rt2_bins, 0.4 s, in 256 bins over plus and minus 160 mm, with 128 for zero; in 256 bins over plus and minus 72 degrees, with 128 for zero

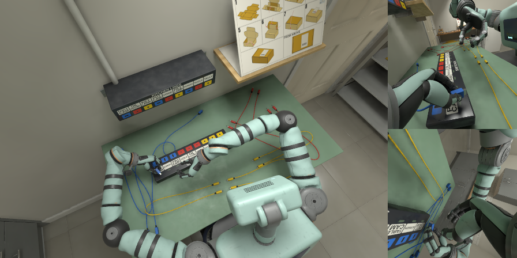R 469 149 978, 59 56 -58, -75 65 -13, 23, tips 13 21 104, 18 57 105, 4 57 105. L 533 256 900, -55 -15 -82, -25 97 0, 5, tips 15 -31 104, 18 -50 105, 5 -48 105. Base. Camera 212 183 1806, 43 -18 -88, -44 -90 -3

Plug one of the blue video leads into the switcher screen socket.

0 128 128 128 128 128 128 183 128 128 128 128 128 128 128 128 128 127 117 149 132 86 121 255 127 130 130 128 126 130 127 127 129 128 128 128
